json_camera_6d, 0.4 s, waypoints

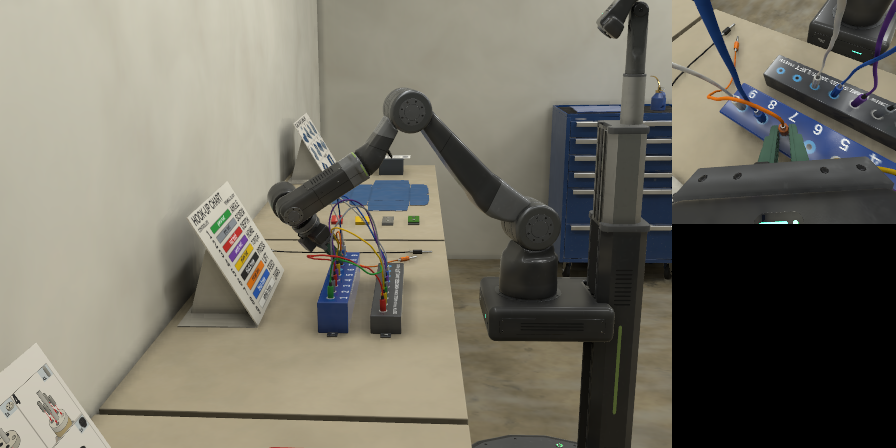R 5 86 2035, 58 65 49, 49 20 -85, 13. Base. Camera 1487, -2 -97 -25
{"arm": {"position": [0.005, 0.086, 2.035], "rotation": [0.646, -0.735, 0.206, 0.494, 0.196, -0.847], "gripper": 0.013}, "base": [0.000, 0.000, 0.000]}

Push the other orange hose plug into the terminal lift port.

{"arm": {"position": [0.003, 0.084, 2.034], "rotation": [0.649, -0.732, 0.207, 0.495, 0.199, -0.846], "gripper": 0.028}, "base": [0.000, 0.000, 0.000]}
